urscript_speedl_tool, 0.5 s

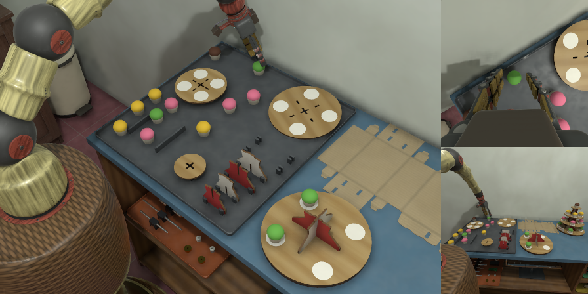R 53 1019 1320, 33 94 10, 32 -1 -95, 58. Base. Camera 1899, -5 74 67, 100 7 0

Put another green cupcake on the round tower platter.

speedl(in_tool([-0.022, -0.003, 0.060, 0.00, 0.00, 0.00]), a=5)
rq_move(143)
set_base([0.000, 0.000, 0.000])
